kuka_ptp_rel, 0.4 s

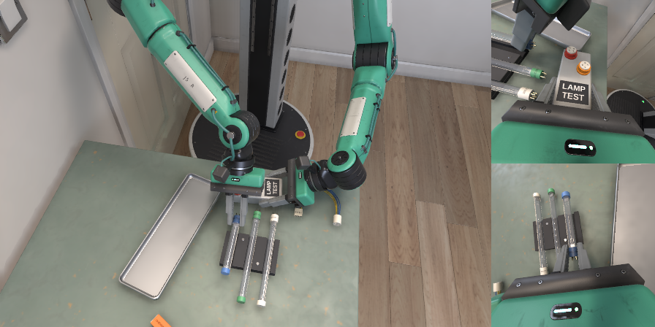R joints 72 -14 -115 49 53 -45 -99, 696 199 51, 54 18 -82, 18 -98 -9, 17. L joints 11 20 -4 80 76 -76 99, 581 230 16, 24 -80 -55, -96 -29 1, 62. Torso joints 758. Camera 1061 342 824, -55 -19 -82, -35 94 2

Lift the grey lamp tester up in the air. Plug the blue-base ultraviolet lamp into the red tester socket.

R: PTP_REL {A1 4.44, A2 5.16, A3 0.73, A4 11.25, A5 -4.78, A6 6.97, A7 2.23}
R: GRIP(0.0)
L: PTP_REL {A1 -0.16, A2 0.61, A3 0.24, A4 2.80, A5 -0.02, A6 -0.87, A7 2.52}
L: GRIP(51.7)
